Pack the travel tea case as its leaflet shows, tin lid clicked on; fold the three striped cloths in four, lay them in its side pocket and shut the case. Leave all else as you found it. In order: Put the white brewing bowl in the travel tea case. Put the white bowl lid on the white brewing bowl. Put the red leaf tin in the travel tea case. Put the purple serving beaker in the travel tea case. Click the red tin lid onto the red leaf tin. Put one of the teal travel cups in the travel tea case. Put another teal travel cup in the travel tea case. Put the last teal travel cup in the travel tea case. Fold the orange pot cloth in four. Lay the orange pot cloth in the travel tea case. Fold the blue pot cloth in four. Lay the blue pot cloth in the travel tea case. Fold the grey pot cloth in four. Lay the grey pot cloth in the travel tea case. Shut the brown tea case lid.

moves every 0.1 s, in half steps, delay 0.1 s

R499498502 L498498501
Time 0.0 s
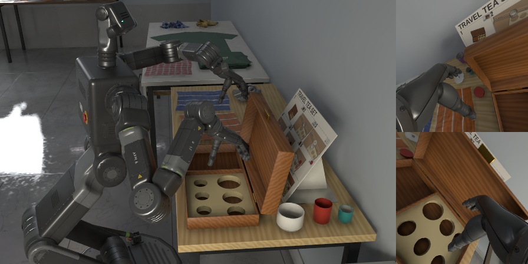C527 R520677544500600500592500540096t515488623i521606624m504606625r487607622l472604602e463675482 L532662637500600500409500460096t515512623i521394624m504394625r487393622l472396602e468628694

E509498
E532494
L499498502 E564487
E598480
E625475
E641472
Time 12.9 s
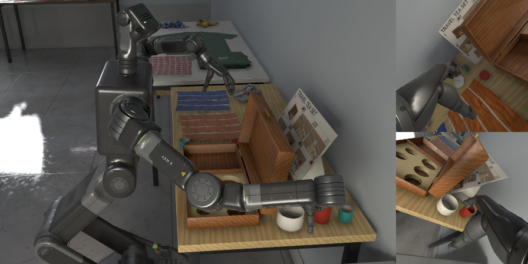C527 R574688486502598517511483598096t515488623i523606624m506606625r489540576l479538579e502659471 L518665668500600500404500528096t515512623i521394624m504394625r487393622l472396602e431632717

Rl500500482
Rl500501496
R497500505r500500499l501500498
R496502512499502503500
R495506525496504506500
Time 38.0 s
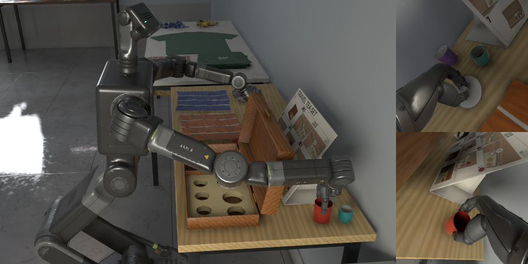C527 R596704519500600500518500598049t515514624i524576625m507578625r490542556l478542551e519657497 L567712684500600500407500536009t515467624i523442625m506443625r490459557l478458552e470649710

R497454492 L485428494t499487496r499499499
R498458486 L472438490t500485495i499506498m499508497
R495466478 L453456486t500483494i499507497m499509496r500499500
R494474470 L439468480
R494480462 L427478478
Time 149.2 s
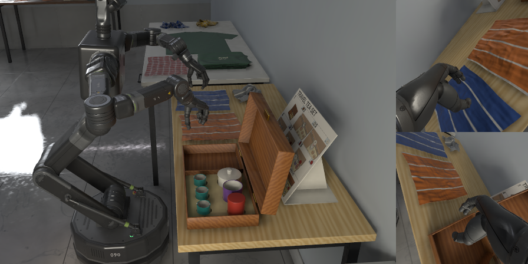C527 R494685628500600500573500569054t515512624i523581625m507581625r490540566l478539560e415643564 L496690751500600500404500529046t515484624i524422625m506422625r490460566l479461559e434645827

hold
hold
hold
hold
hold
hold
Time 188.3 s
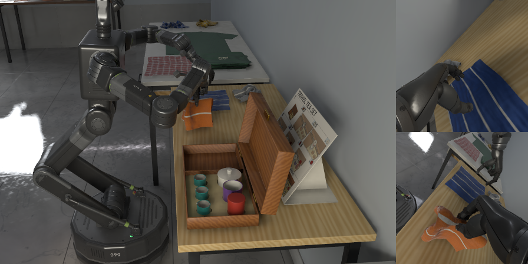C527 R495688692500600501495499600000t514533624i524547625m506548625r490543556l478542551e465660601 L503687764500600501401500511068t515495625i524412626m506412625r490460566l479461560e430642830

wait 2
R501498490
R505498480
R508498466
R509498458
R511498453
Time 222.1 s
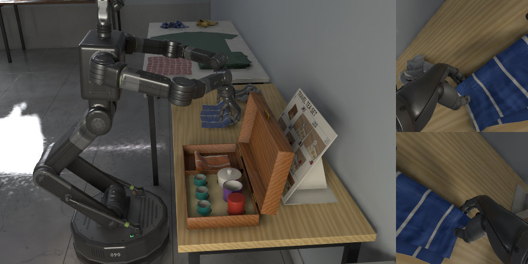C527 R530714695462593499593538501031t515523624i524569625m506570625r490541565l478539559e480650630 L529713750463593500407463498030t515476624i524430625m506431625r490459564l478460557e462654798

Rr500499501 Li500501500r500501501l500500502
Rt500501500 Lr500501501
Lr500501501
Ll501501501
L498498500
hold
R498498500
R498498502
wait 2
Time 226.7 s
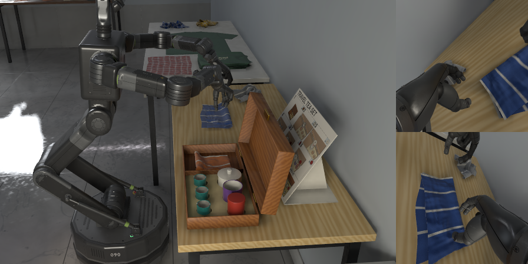C527 R524701709498600497554504584055t515512624i524582625m506582625r490540566l478539559e478646620 L527695766491600500400491503046t515484625i524422625m506422625r490460566l479461560e447647818

R492506526502464498500t500497500i500503500m500503500
R493508524502464500500
R493506524502464500500t500497500i500503500m500503500
R495508524502464500500e504510530
R495510524504464498500t500498500i500502500m500502500
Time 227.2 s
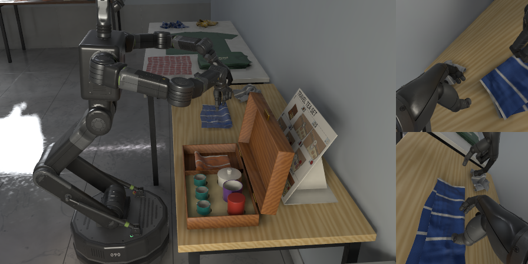C527 R523703716499600498526502597063t515508624i524586625m506586625r490540566l478539559e480650626 L527695766491600500400491503046t515484625i524422625m506422625r490460566l479461560e447647818

R495510524504464498500t500498500i500502500m500502500
R495516524502464498500t500498500i500502500m500502500
R495522524502464498500t500498500
R495526516502474500500i500501500m500501500
R496528506502484500500m500501500
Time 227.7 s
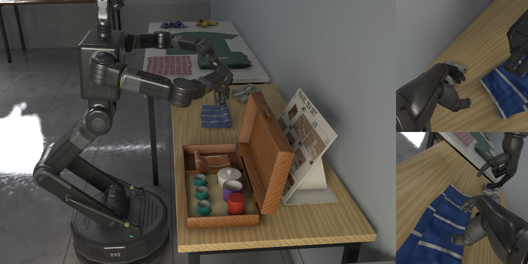C527 R522708722500600500497500600067t515506624i524588625m506588625r490540566l478539559e480655636 L527695766491600500400491503046t515484625i524422625m506422625r490460566l479461560e447647818

R498530500
R498528498
R498518498
hold
hold
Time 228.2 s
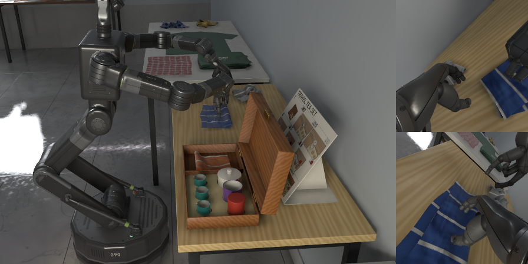C527 R522714722500600501494499600068t515505624i524588625m506589625r490540566l478539559e479658637 L527695766491600500400491503046t515484625i524422625m506422625r490460566l479461560e447647818

hold
R498500498
R498504498
R498508498
R498506500
hold
R498500498
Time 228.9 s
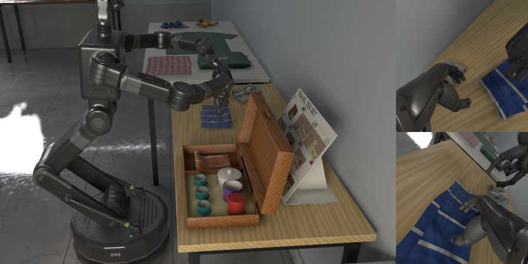C527 R522715723500600501494499600068t515505624i524588625m506589625r490540566l478539559e479659638 L527695766491600500400491503046t515484625i524422625m506422625r490460566l479461560e447647818

R498500498
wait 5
R498498498
hold
R498500498
hold
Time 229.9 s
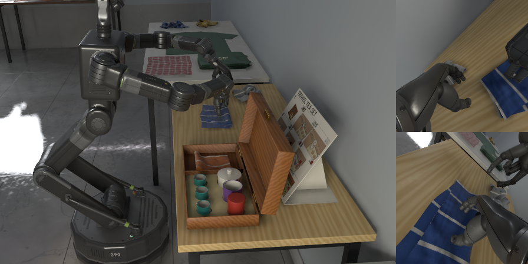C527 R522716723500600501494499600068t515505624i524588625m506589625r490540566l478539559e479659638 L527695766491600500400491503046t515484625i524422625m506422625r490460566l479461560e447647818

R498500498
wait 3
R496498498
R494498500500502500500
R492500502500504500500
R490500501500504500500
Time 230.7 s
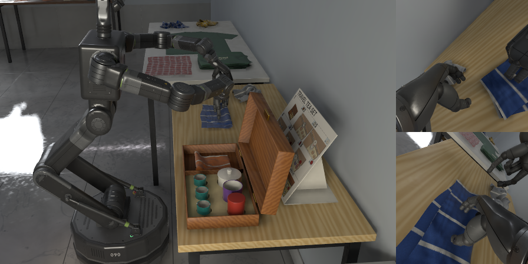C527 R521716723500600501495499600068t515505624i524588625m506589625r490540566l478539559e479659637 L527695766491600500400491503046t515484625i524422625m506422625r490460566l479461560e447647818

R490500501500504500500
R490500501500504500500
R490500501500504500500
R490500499500506500500
R490500499
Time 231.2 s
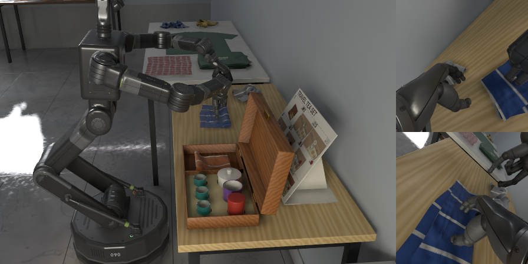C527 R519717723500600501499499600068t515505624i524588625m506588625r490540566l478539559e478660636 L527695766491600500400491503046t515484625i524422625m506422625r490460566l479461560e447647818

R490500501500504500500t501500500
R490500501500504500500
R490500501500506500500
R492500500
Rm500501501
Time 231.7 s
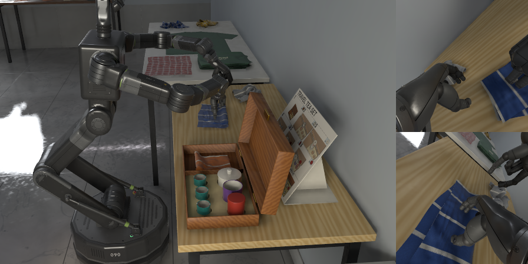C527 R517717724500600501503499600068t515505624i524588625m506588625r490540566l478539559e478659634 L527695766491600500400491503046t515484625i524422625m506422625r490460566l479461560e447647818

hold
hold
R498490500
R500482500
R508470502
R514466505
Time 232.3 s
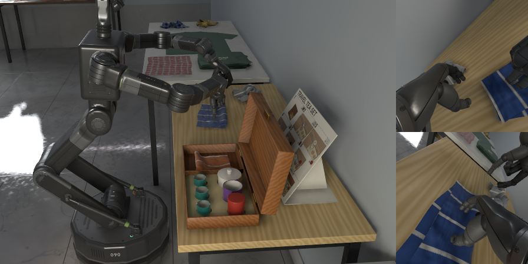C527 R517715724500600501503499600069t515505624i524588625m506589626r490540566l478539559e479658634 L527695766491600500400491503046t515484625i524422625m506422625r490460566l479461560e447647818

R524474507m500499499
R530488508
R524506505
R512518505
R502522500
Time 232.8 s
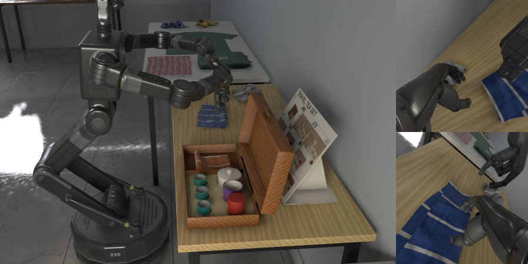C527 R523712726499600501503499600068t515505624i524588625m506588625r490540566l478539559e479658640 L527695766491600500400491503046t515484625i524422625m506422625r490460566l479461560e447647818

R500516500
R498508498
hold
hold
hold
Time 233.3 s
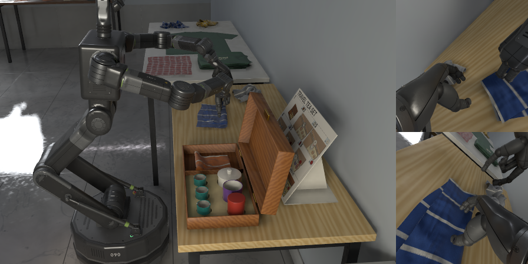C527 R523715727500600501503499600068t515505624i524588625m506588625r490540566l478539559e479659641 L527695766491600500400491503046t515484625i524422625m506422625r490460566l479461560e447647818

hold
R496498498
R494496498500502498500
R490496497500504498500
R486496497500506500500
R484498499
R484498499500504500500
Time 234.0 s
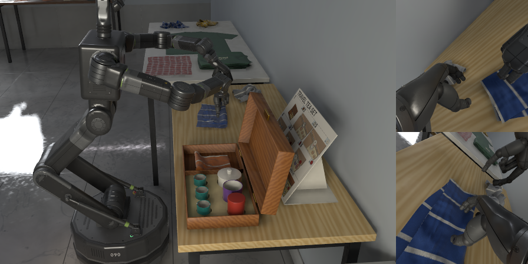C527 R521715727500600501506499600068t515505624i524588625m506588625r490540566l478539559e479659638 L527695766491600500400491503046t515484625i524422625m506422625r490460566l479461560e447647818

R486498497500506500500
R486496497500506500500
R486496499500504500500
R488498499500504498500e502492494
R490498499
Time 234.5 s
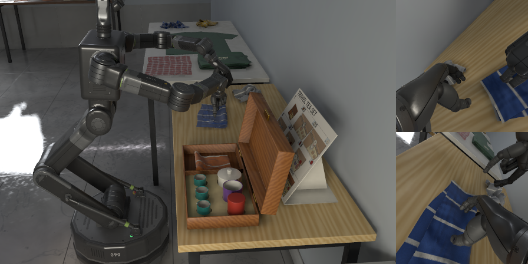C527 R518715727500600500510499599068t515505624i524588625m506588625r490540566l478539559e479658636 L527695766491600500400491503046t515484625i524422625m506422625r490460566l479461560e447647818

R494498498500502500500
R496496498
hold
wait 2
R496498498
R494498496
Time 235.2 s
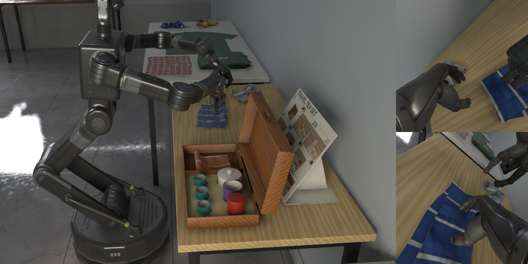C527 R517715727500600500511500599068t515505624i524588625m506588625r490540566l478539559e479658635 L527695766491600500400491503046t515484625i524422625m506422625r490460566l479461560e447647818

R492498494500498500500
R491498491502496500500
R490496493502496500500
R490496493500496500500
R492498496
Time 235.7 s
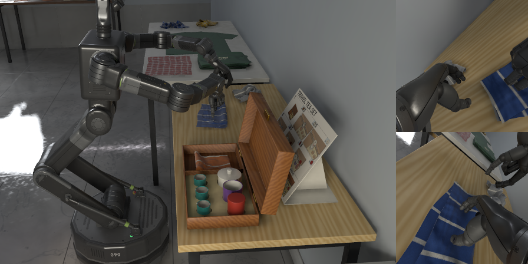C527 R516715725500600501509499600068t515505624i524588625m506588625r490540566l478539559e479658633 L527695766491600500400491503046t515484625i524422625m506422625r490460566l479461560e447647818

R494498496500498500500
hold
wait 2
R498500498
R498504498
R498508498
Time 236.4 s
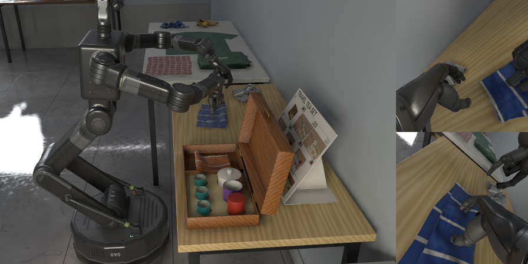C527 R515715725500600501508499600068t515505624i524588625m506588625r490540566l478539559e478658633 L527695766491600500400491503046t515484625i524422625m506422625r490460566l479461560e447647818

R498510498
R498508498
R498508498
R498510498
R498510498
